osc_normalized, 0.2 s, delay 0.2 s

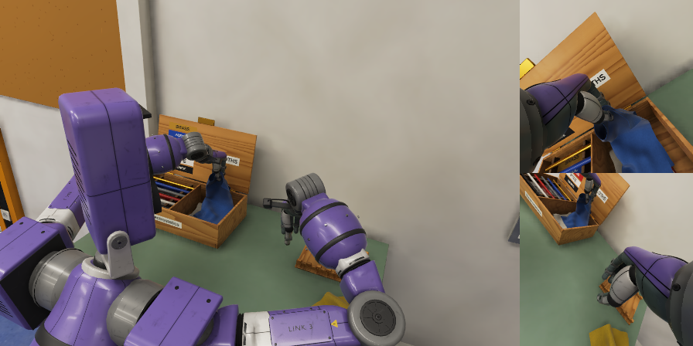R 492 -221 202, 0 0 -100, 91 41 -1, 30, tips 15 24 124, 21 69 126, 4 69 125, -13 70 122. L 744 126 170, 21 0 -98, -98 -1 -21, 0, tips 16 -39 125, 21 -52 126, 3 -51 126, -13 -47 122. Base. Camera -271 -442 787, 82 34 -46, 41 -91 6

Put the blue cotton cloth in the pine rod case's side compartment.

[0.000, 0.000, 0.000, 0.000, 0.000, 0.000, 0.37, 0.000, 0.000, 0.000, 0.000, 0.000, 0.000, 0.000, 0.000, 0.000, 0.000, 0.000, 0.000, 0.027, 0.002, -0.036, 0.002, -0.008, -0.001, 1.00, 0.000, 0.000, 0.000, 0.000, 0.000, 0.000, 0.000, 0.000, 0.000, 0.000, 0.000, 0.000, 0.000, 0.000, 0.000]
